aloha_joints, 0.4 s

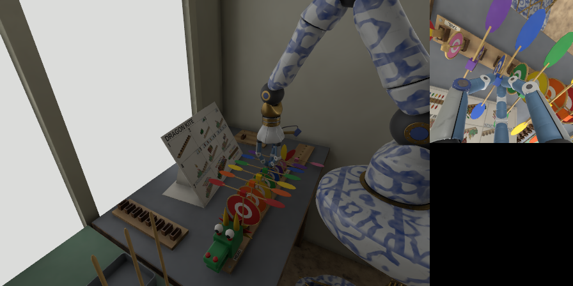R joints 11 28 1 125 2 31 -102, 410 -59 144, -6 3 -100, 0 100 3, 7, tips 0 -20 146, 5 4 145, -7 4 145. Torso joints 573. Base. Camera 186 618 592, 50 -73 -46, -84 -55 -4
[0.196, 0.481, 0.015, 2.180, 0.030, 0.543, -1.781, 0.05, 0.000, -0.020, 0.146, 0.005, 0.004, 0.145, -0.007, 0.004, 0.145, 0.573, 0.000, 0.000, 0.000]

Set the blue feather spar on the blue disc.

[0.195, 0.489, 0.016, 2.184, 0.030, 0.529, -1.781, 0.00, 0.000, -0.011, 0.143, -0.003, -0.002, 0.140, 0.002, -0.001, 0.140, 0.573, 0.000, 0.000, 0.000]
